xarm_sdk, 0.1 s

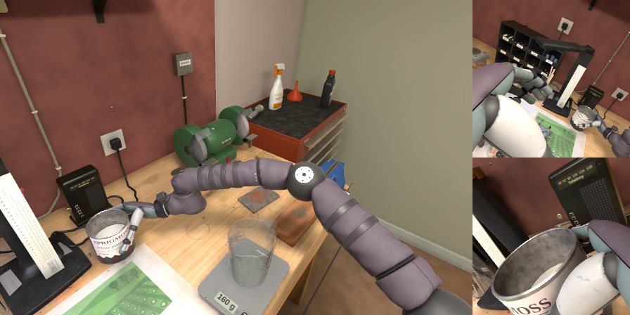R 805 -396 65, 50 78 -38, 86 -51 9, 111, tips 15 -22 138, 21 104 140, 4 104 140, -12 102 136, -28 103 121. L 474 22 463, 9 -83 -55, -99 -10 -2, 114, tips 15 24 137, 21 -109 141, 4 -109 141, -13 -110 136, -28 -111 118. Camera 415 54 663, 6 -84 -55, -99 -10 3
right.set_servo_cartesian([805.3, -396.3, 64.8, 166.2, -67.1, 72.1])
right.set_gripper_position(828)
right.move_thumb(14.9, -22.0, 138.3)
right.move_index(21.1, 104.2, 140.5)
right.move_middle(3.7, 104.4, 140.4)
right.move_ring(-12.3, 102.3, 135.6)
right.move_little(-27.6, 103.0, 121.0)
left.set_servo_cartesian([473.7, 22.2, 463.0, -178.1, -56.9, -85.8])
left.set_gripper_position(850)
left.move_thumb(15.0, 24.4, 137.4)
left.move_index(21.1, -109.3, 140.6)
left.move_middle(4.0, -109.3, 140.5)
left.move_ring(-12.6, -110.0, 135.9)
left.move_little(-28.0, -111.1, 118.1)

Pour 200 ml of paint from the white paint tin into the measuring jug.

right.set_servo_cartesian([805.5, -396.2, 64.9, 166.3, -67.1, 71.9])
right.set_gripper_position(673)
right.move_thumb(15.5, 15.2, 144.8)
right.move_index(20.0, 82.0, 141.4)
right.move_middle(3.7, 91.4, 140.4)
right.move_ring(-12.3, 97.0, 136.6)
right.move_little(-27.8, 101.7, 121.0)
left.set_servo_cartesian([473.7, 22.1, 463.0, -178.0, -56.9, -85.9])
